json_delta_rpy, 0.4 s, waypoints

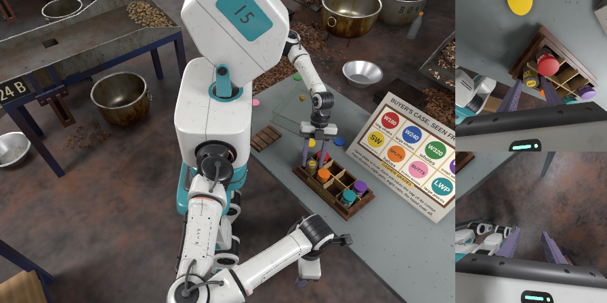R 291 -400 178, 0 0 -100, 0 -100 0, 57. L 394 61 70, -4 -41 -91, 100 -8 -1, 53. Base. Camera 137 -712 1109, -6 62 -78, 100 6 -3

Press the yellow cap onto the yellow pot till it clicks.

{"right": {"position": {"x": 0.0, "y": 0.0, "z": 0.1}}, "left": {"position": {"x": 0.9, "y": 2.0, "z": 20.0}, "grip": 0.50}, "base": {"forward": -0.1, "left": 0.0, "turn_left": 0.0}}
